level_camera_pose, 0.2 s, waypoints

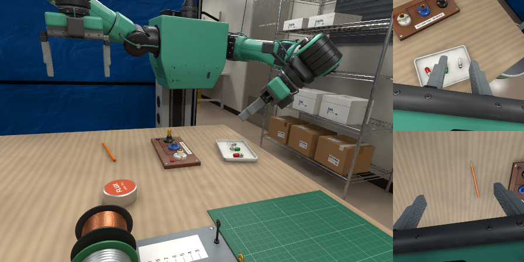R -275 51 584, 0 100 0, 90 0 43, 110. L 135 139 605, -64 72 26, 37 0 93, 36. Camera 241, 2 30 95, 100 -5 0
R431513396500600500590500543110 L534535401436572526537500593036

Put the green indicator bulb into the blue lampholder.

L532541398427565520527500596036
